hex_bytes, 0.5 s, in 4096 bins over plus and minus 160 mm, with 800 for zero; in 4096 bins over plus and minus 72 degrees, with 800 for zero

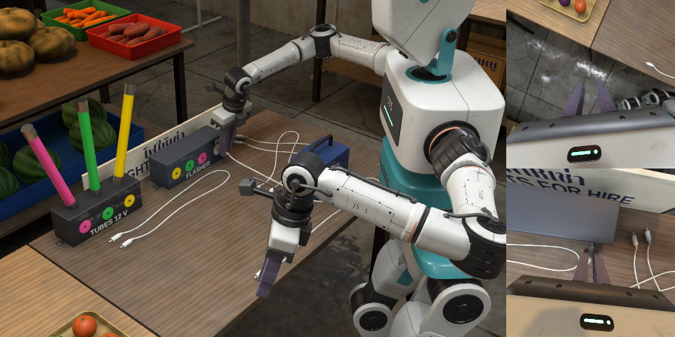R -86 1015 1695, -17 97 14, 64 0 77, 11. L 22 831 902, -24 97 3, 12 0 99, 30. Base. Camera 1068, 0 54 84, 100 0 0

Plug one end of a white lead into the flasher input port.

8F680B83C805813801FFF800800800800800800C467FC803800
